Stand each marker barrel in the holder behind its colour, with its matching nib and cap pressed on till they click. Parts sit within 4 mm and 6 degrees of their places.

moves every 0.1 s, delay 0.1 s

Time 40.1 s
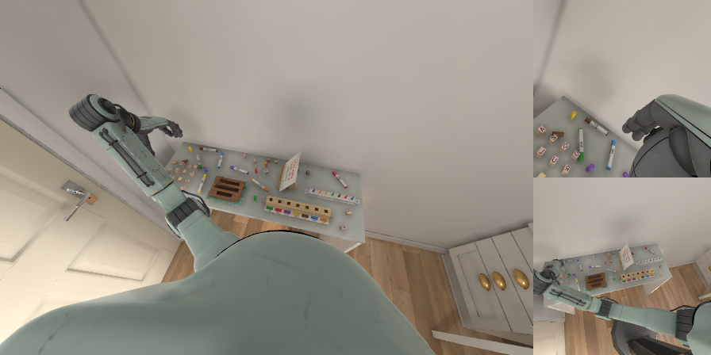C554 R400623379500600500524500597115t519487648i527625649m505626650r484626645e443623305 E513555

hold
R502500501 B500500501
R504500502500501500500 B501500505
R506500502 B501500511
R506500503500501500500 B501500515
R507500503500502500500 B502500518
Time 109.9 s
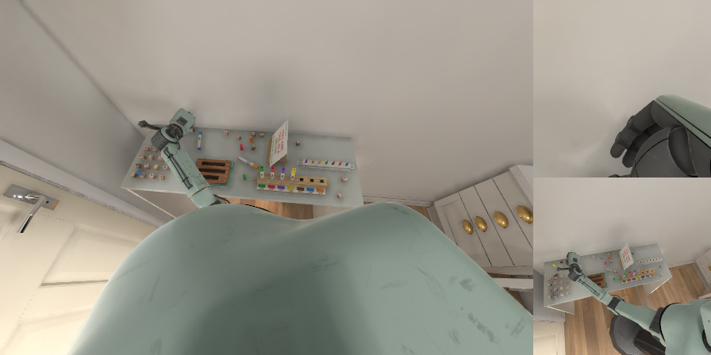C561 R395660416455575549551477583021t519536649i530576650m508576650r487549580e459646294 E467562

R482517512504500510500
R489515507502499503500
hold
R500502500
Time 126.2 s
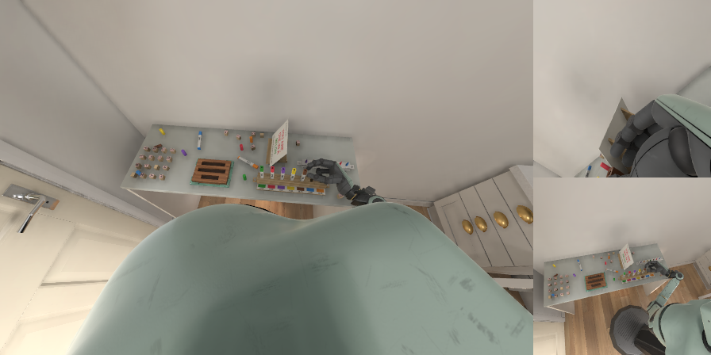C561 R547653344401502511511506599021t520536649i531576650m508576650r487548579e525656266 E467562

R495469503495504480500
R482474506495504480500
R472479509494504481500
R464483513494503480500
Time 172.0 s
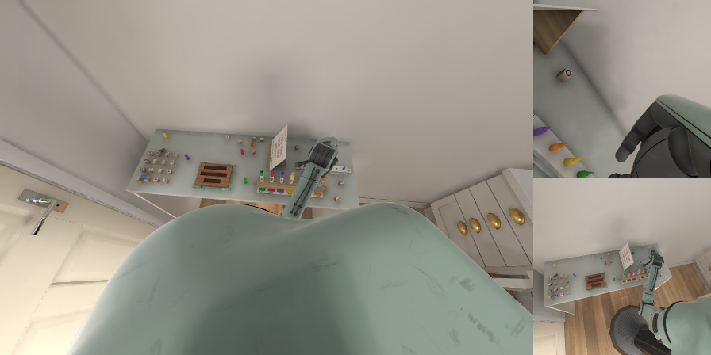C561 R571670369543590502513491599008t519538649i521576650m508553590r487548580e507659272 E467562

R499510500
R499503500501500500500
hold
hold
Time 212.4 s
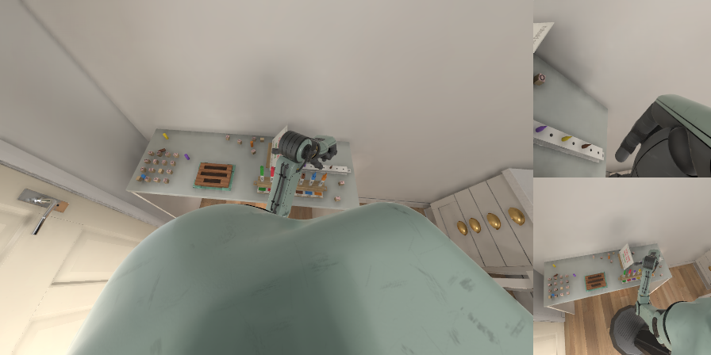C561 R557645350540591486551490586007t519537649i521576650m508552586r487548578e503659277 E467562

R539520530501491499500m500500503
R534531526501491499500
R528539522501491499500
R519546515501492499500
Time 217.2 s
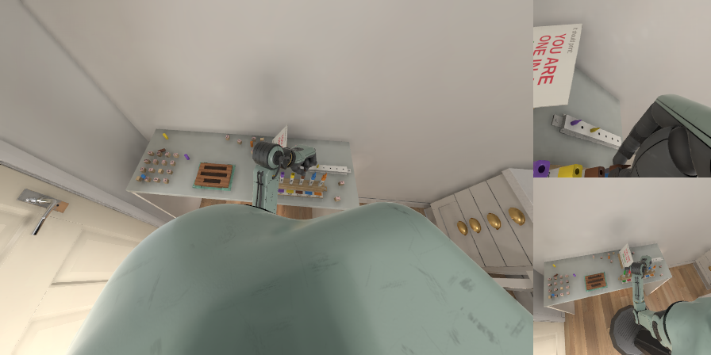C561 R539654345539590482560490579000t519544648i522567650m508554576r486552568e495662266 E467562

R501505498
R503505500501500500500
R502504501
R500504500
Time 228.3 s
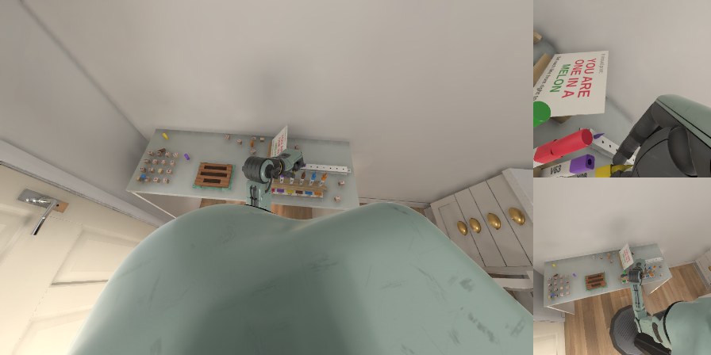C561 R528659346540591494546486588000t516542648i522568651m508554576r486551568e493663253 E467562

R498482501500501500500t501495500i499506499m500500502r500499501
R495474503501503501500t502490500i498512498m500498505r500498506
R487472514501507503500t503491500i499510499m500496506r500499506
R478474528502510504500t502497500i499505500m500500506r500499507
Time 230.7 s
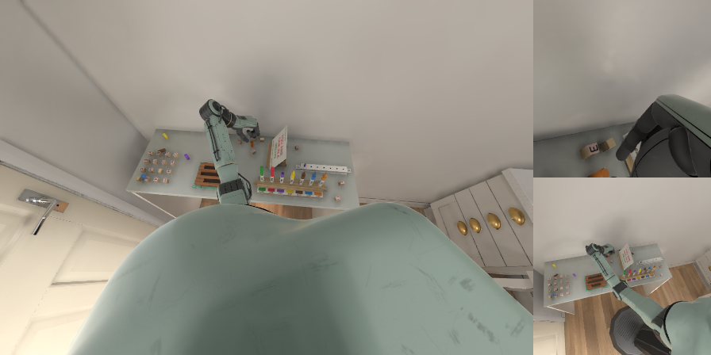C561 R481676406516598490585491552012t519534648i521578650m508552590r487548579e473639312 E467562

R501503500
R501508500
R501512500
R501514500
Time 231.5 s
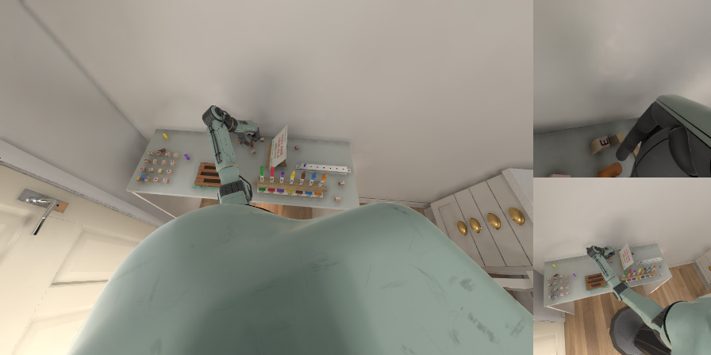C561 R481683406516598490585491552012t519534648i521577650m508552590r487548579e474640311 E467562

Rt500503500i500495500
Rt500503500i500496500
Rt500503500
Ri500498500
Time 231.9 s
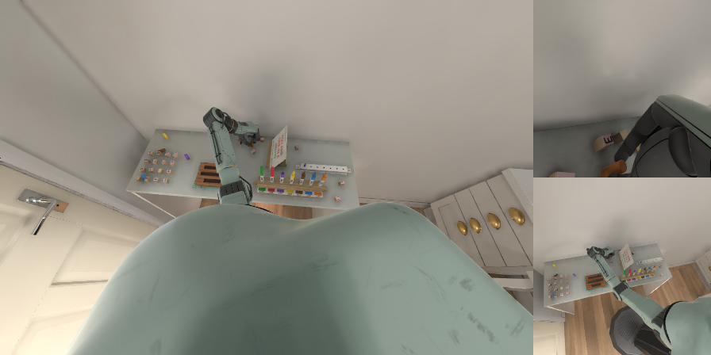C561 R481685406516598490585491552004t519539648i521572650m508553590r487548579e474640311 E467562

Rt501501500i501496499m500500499
Rt501505498i502491497m500500497r500500498
R500498500t501510496i502487495m500499496r500500496
R500486499500499500500t501512496m500500496
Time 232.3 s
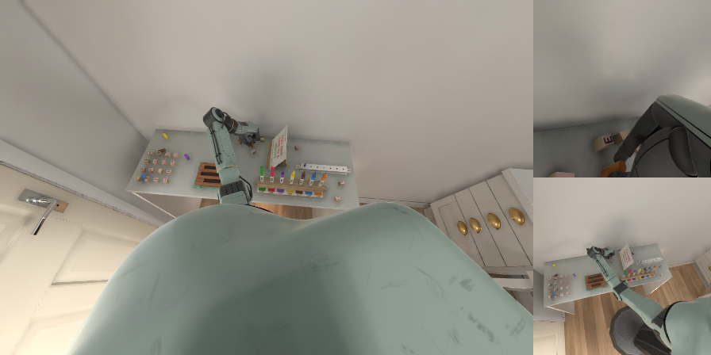C561 R481685406516598490585491552003t520539649i522570650m508553589r487548579e474640311 E467562

R501471499500498500500m500500496r500500497
R505458496500496500500i502490497m500500496r500500497
R512451491500495500500m500500496r500500497
R521453483499494500500m500500496r500501497
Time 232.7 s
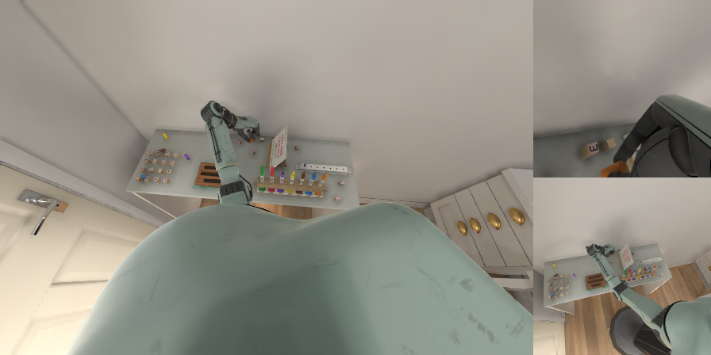C561 R482673405516598491583491555002t520540648i522568649m508553583r487548574e474640310 E467562

R529459477499494500500i501489496m500500496r500501497
R536467472499494500500
R541473468499493500500m500501497r500501497
R544479466499494500500
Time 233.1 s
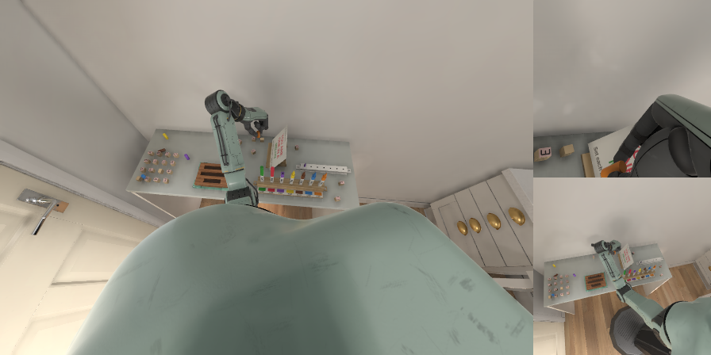C561 R493655396516598492578492562002t520540648i522569650m508553579r487549570e480645306 E467562

R545482465499494499500
R546485464499494499500m500501499r500502499
R546488464499495500500
R547490464500495500500
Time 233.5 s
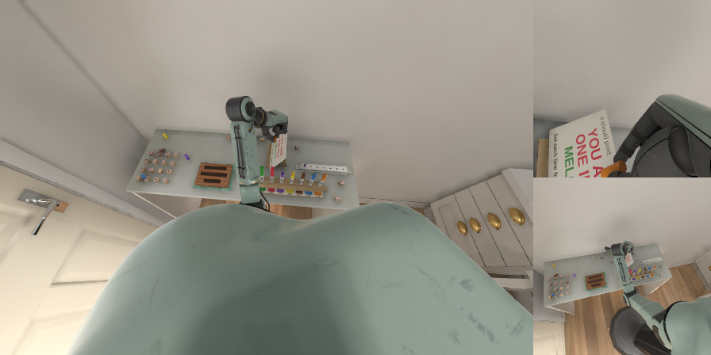C561 R513647381517598494571492570002t520540648i522568650m508554576r487551568e489651297 E467562

R547491464500495499500
R546492464499494499500
R546493464499494500500
R545495465499494500500
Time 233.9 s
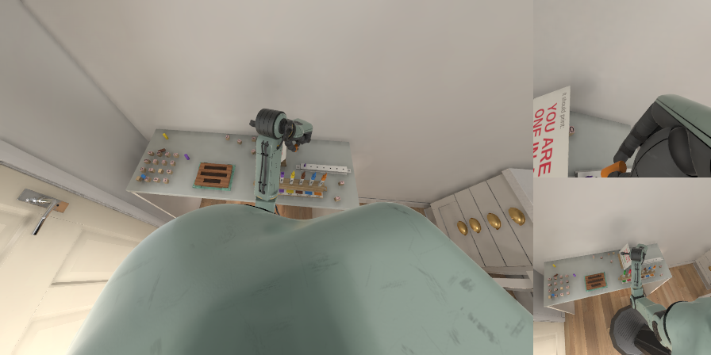C561 R533642365518598496564492576003t520540648i522568650m508555576r487552568e499655289 E467562

R544497466499494499500
R542499467500493499500
R539501469500493500500
R530507476499493500500
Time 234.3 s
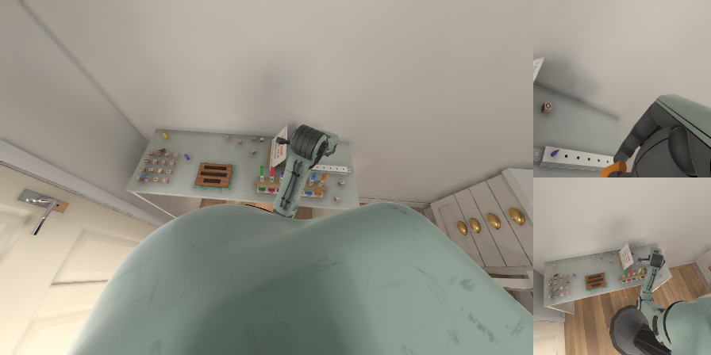C561 R552641350518598498556492582003t520540648i522568650m508555576r487552568e508657280 E467562

R518514486499494499500
R507515495500496499500
R501508499500498500500
hold
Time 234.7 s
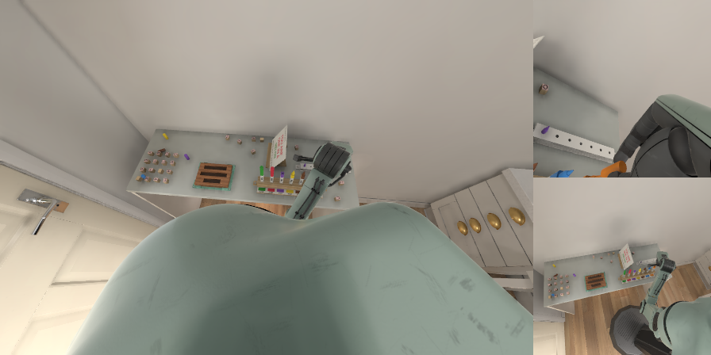C561 R561646343518598499548492587003t520540648i522568650m508555576r487552568e510659272 E467562

hold
R501503500
R501506500501500500500
R500508500
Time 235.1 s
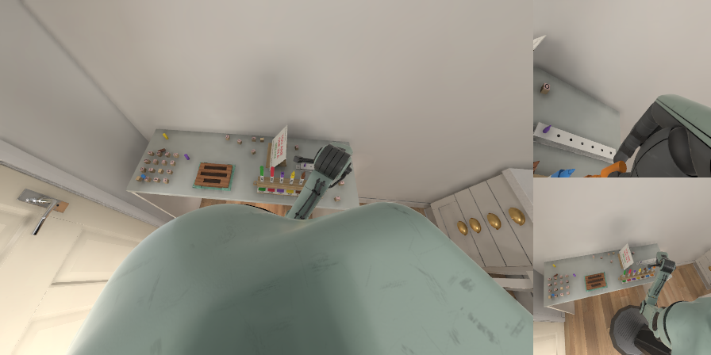C561 R562647343518598499548492587003t520540648i522568650m508555576r487552568e509659272 E467562

R499508500
R500507500
R500507500
R500508500
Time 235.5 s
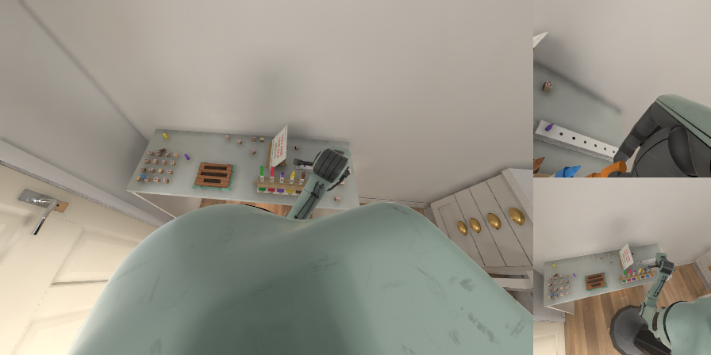C561 R562650343518598499548492587003t520540648i522568650m508555576r487552568e508660269 E467562

R500508500t501509498i501492498
R500507499t500503499i500497499
R500506500t500499500i500500499
Ri500500499
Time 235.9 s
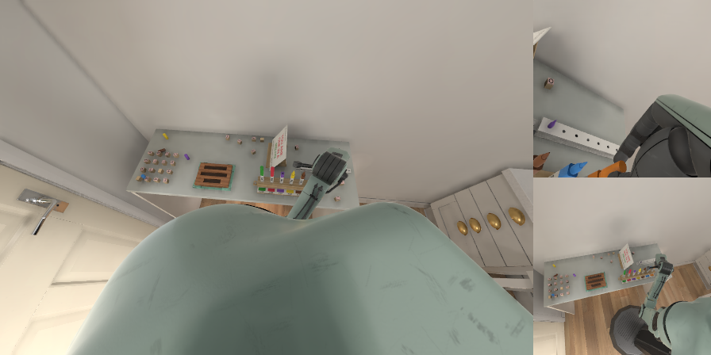C561 R562653343518598499548492587003t520540648i522569650m508555576r487552568e506661266 E467562

R500499500t500499500i500501500
R500493500i500501500
R499488499t500497500i499503500
R499487497t500496500i499504500
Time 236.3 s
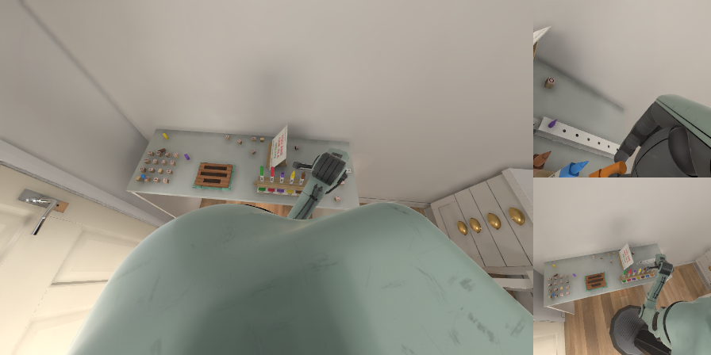C561 R562653343518598500548492587006t519538648i522571650m508555576r487552568e506661267 E467562

R498488495t500497500i499504500m500499502r500499502
R495493490t500499500i499504500m500501504r500498506
R493498486m500500506r500499506
R495501488i500502501m500498509r500499507
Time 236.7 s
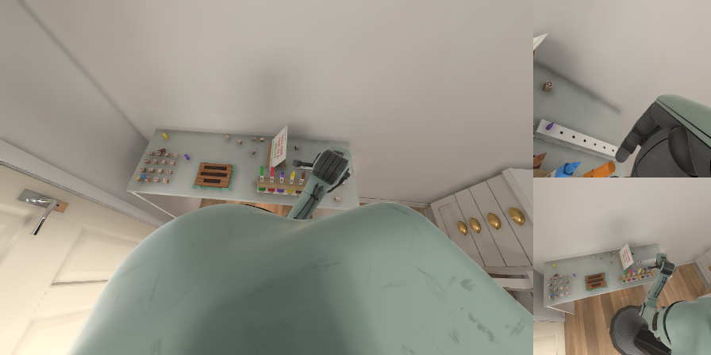C561 R560648340518598500548492587011t519534648i521575649m508554578r487551570e507660268 E467562

R498503493m500498507r500499506
R499507498m500500503r500498505
R500510500m500500503
R499511500
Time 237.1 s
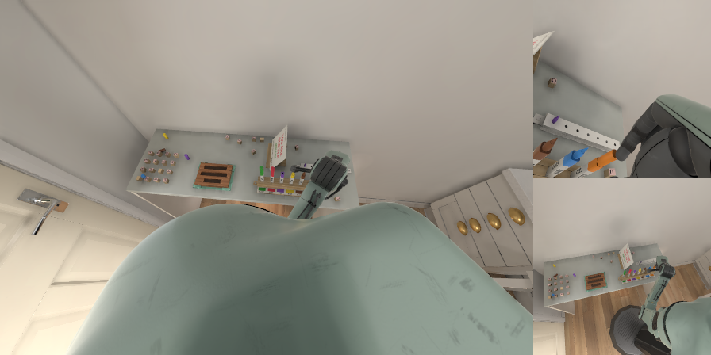C561 R559649337518598500548491587012t519534648i521578650m508553586r487549579e505661265 E467562

R499513499
R500513500i500501500
hold
hold
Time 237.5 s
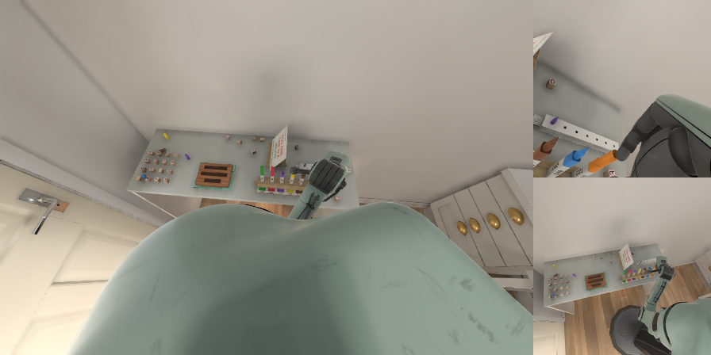C561 R559650337520598502548489587012t519534648i520578650m508552589r487548579e504661264 E467562

hold
R500498500496500501500t500500501m500500501
R499486503496500500500t500499500i500501500
R494483520496500496500t501504499i501496499m500500499r500500499
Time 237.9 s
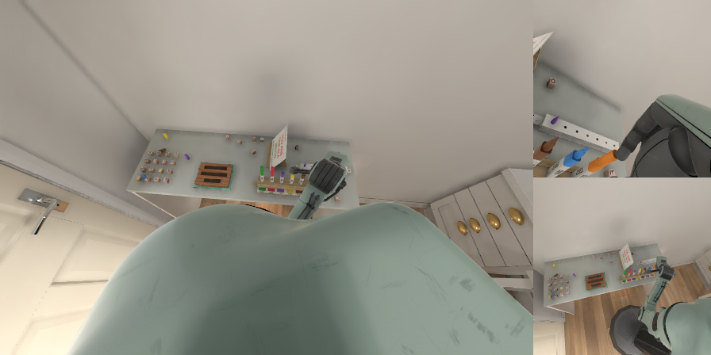C561 R559649337519598501548490587012t519534648i521578650m508552589r487548579e505661264 E467562

R488489535495500493500t501509498i501491498m500500496r500500497
R483502545496500492500t500501501i500500501m499500500r500500501
R481514551497500492500t500497501i499503501
R483526550497500493500t500502500i500498500m500500501r500500501
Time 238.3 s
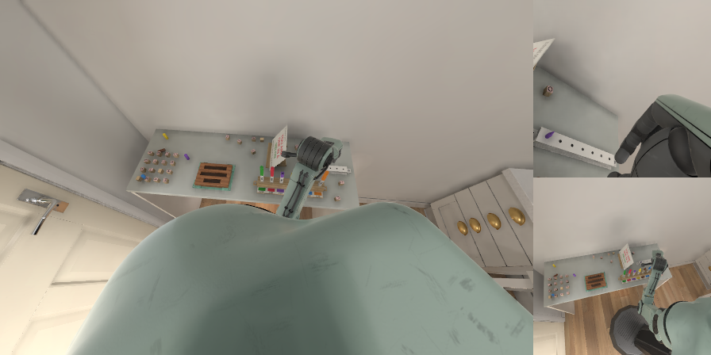C561 R555645350528596495547491588004t520540648i521573649m508552587r487548578e506659275 E467562

R485534545497499493500t500500501i500499500m500500501r500500501
R488543534498499493500t500500501r500501500
R492550521499499494500t500498500r500500501
R495547510500499496500i500501500r500500499
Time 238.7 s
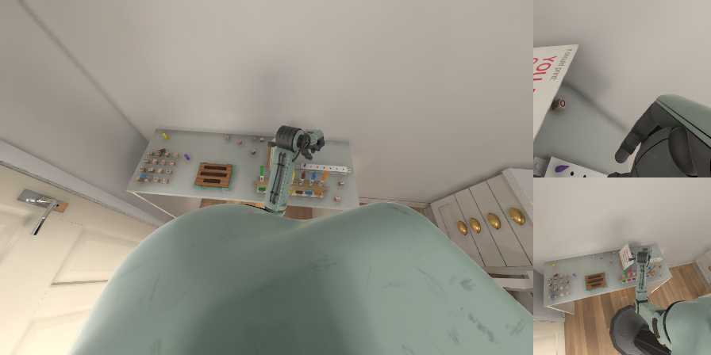C561 R549660369538592489546491588007t520538649i521574650m508552589r487548580e500658278 E467562

R498537503500500498500r500499500
R500523500
R501510499
hold
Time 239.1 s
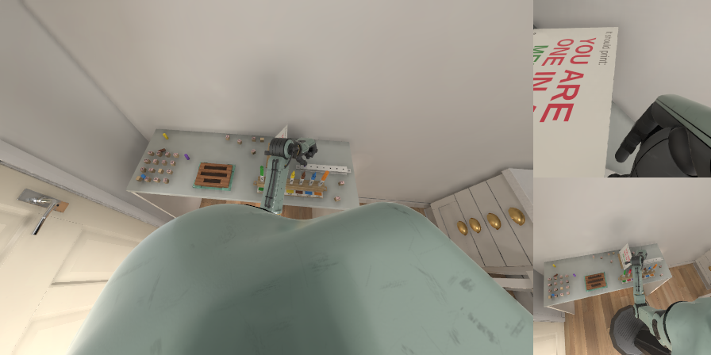C561 R548675372542590488546491588008t520537648i521575650m508552590r487548580e498660273 E467562

Rr500501500
hold
R500503500
R499507500501500500500
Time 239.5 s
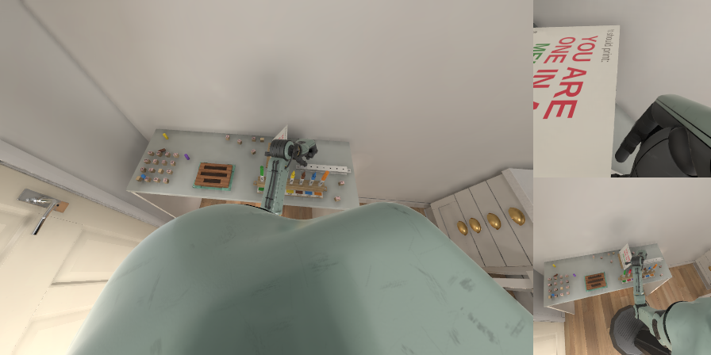C561 R548676371542590488546490588008t520537648i521575650m508552590r487549580e498660272 E467562

R499511499
R499513499
R500514500
R500513500
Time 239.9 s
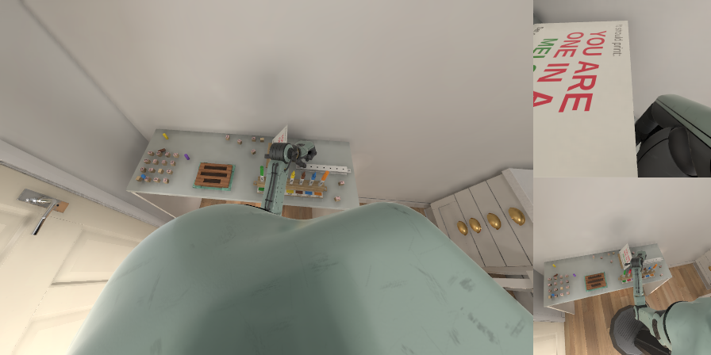C561 R548680371541590489546490588008t520537648i521575650m508552590r487549580e498661270 E467562

R500511500t500503500i500497500
R500507500t500504500i500496500
R500504500t500504500i500496500
Rt499504500i500496500
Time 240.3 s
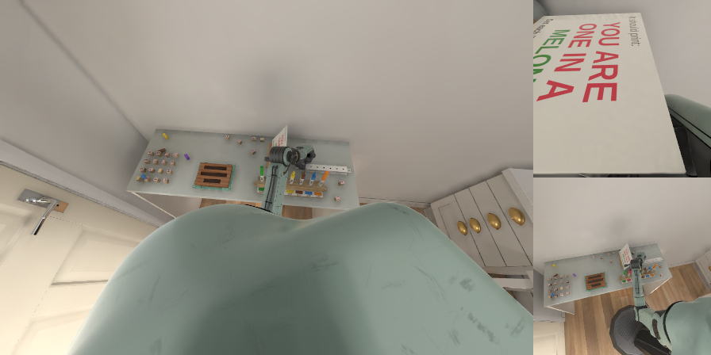C561 R548685371542590489546490588004t520539648i521573650m508552590r487549580e497661269 E467562

Rt500503500i501496500
Rt500504500i500501500
Rt500502499i500497499r500500499
Rt501505498i501493498m500500497r500500497
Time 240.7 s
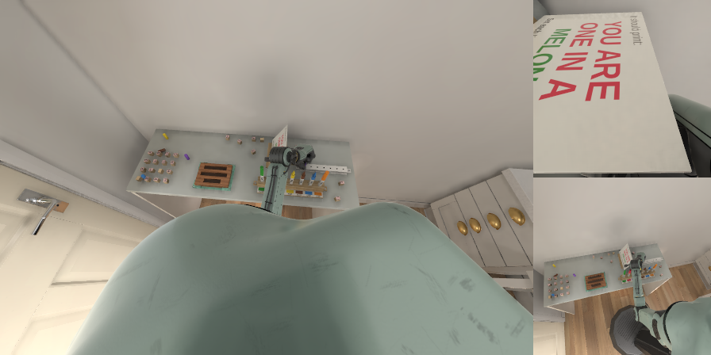C561 R548685372542590489546490588000t519542649i522570650m508552590r487549580e497661269 E467562

Rt501506498i501491498m500500496r500500496
R500497500t501508498i501491497m500500496
R500491499t502509497i502490496m500500496r500500497
R499482499t501510497i501492497m500500496r500500497
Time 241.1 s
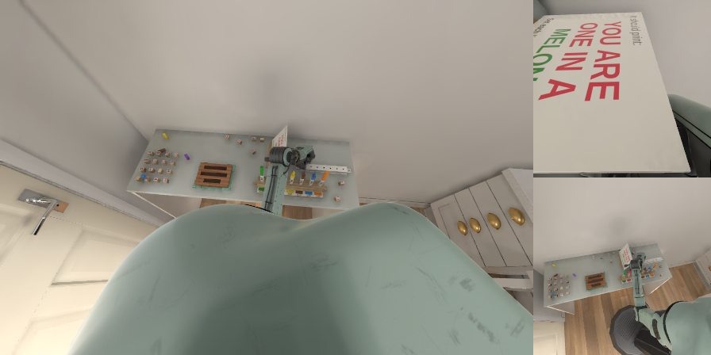C561 R548685371542590489546490588000t519543648i522567650m508552586r487549576e497661269 E467562

R498475498t501509498i501493498m500500496r500500497
R493464495t501505499i501496499m500500496r500501497
R487452490t501503499i501497499m500500496r500501497
R480448485i501496499m500501498r500501498
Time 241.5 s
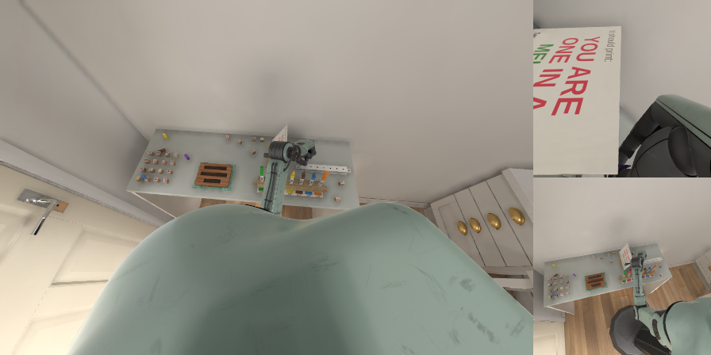C561 R546674370542590490546489588000t519544648i522568650m508553581r487549572e497660271 E467562

R475449480t500505499i500494499
R469455474t500506498i500493498m500500499r500501499
R462464469t501507498m500500498r500501498
R458481466t501509498i501492497r500501498
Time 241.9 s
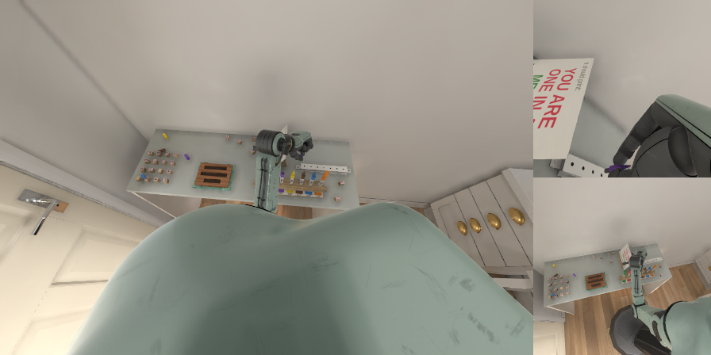C561 R536652362542590490545489588000t519543648i522568650m508553579r487550570e496660275 E467562

R457499465t501509497m500501498r500501498
R467514472i501492497
R481523485499500501500
R492519494
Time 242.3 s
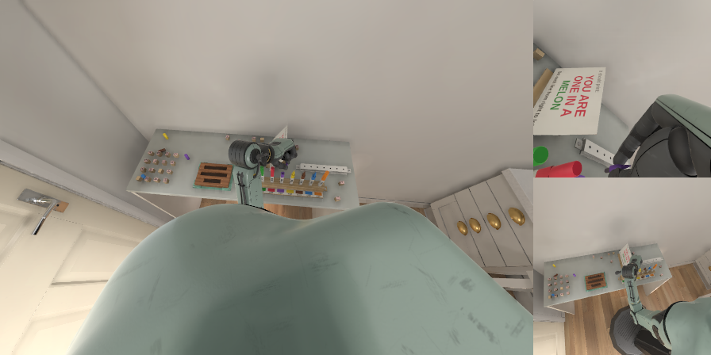C561 R519649348542590490545488588000t519544648i522567650m508554576r487552568e492661266 E467562

R498509499t501508498
R500502500t501505499i501496499
Rt501503499i501497499m500499501r500499501
Rm500499503r500499502
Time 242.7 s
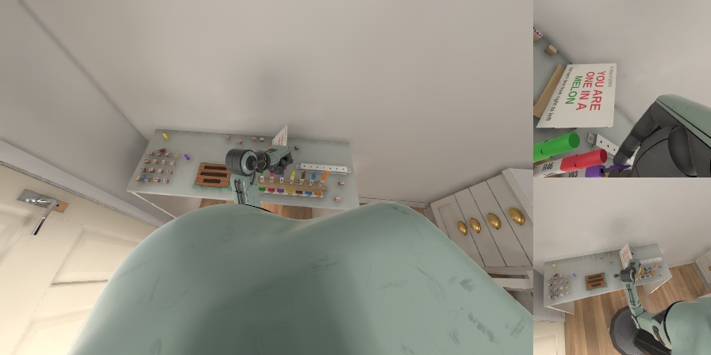C561 R517655346541590490545490589000t519543648i522567650m508554576r487552568e492662261 E467562

R499501500i500497499m500499503r500499503
R498503500501500499500m500499503
R500504500
R503504500
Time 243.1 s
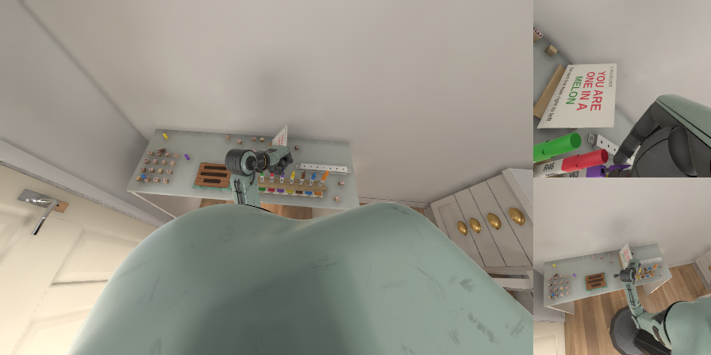C561 R516655346542590490545489588000t519543648i522568650m508553579r487551570e492662260 E467562

R503505501
R501505500
hold
R499501500
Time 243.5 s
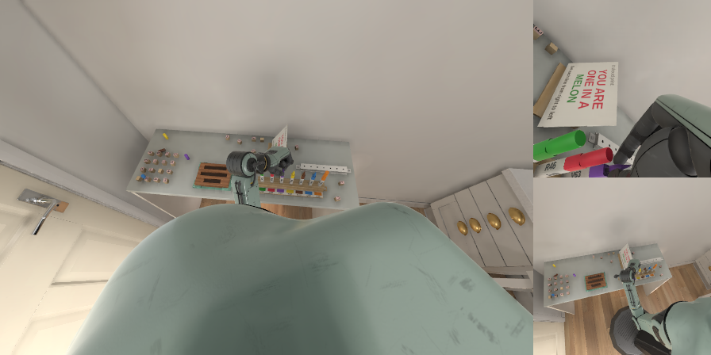C561 R517657347542590490545489588000t519543648i522568650m508553580r487551571e492662258 E467562

hold
hold
R500501500
R500502500t500507499i501493498r500499501
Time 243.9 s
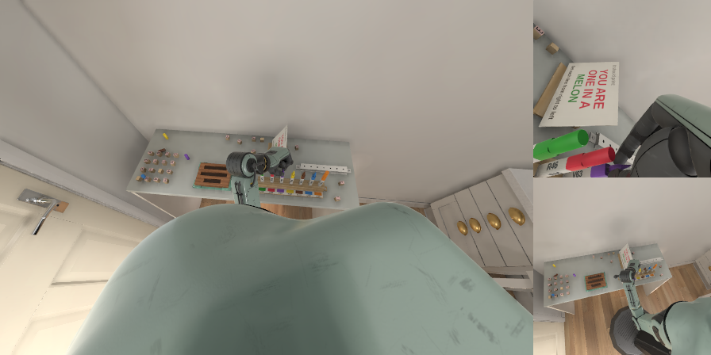C561 R517657347542590490545488588000t519543648i522568650m508553580r487551571e492662258 E467562

Rt501511497i502489496m500501499r500500499
R500502500m500501497r500501498
R500504500
R500506500m500501497r500501498
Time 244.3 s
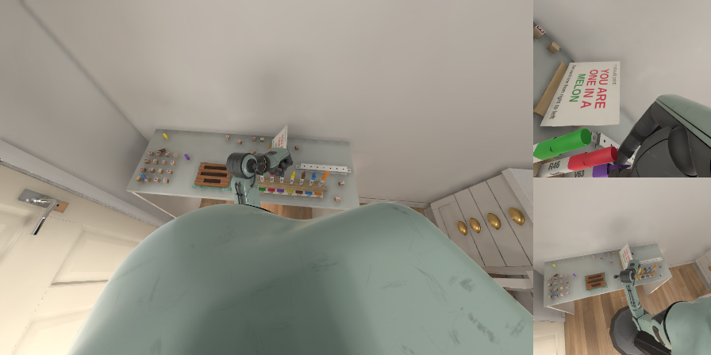C561 R517658347542590490545488588000t519544648i522567650m508554578r487551570e492663258 E467562

R500507500t502512496i502488496
R500508500t502514496i502485495
R500508500t503516495i503482494
Rt505518494i504480492
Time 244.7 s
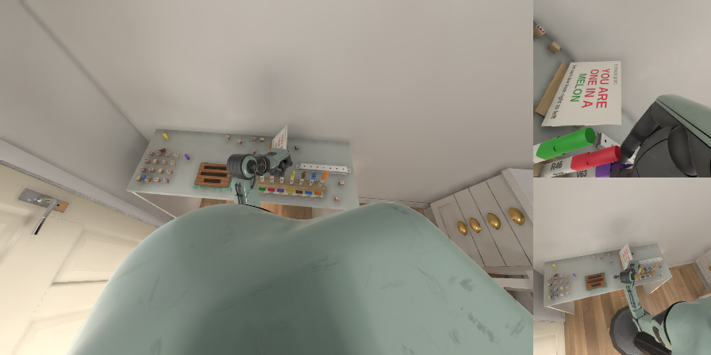C561 R517660347542590491545488588000t517545647i522568650m508554576r487552568e492663257 E467562

Rt505520493i504477490r500500499
Rt506522491i504475488
Rt504517494i503481492
R500503499t502506498i502494498r500500501
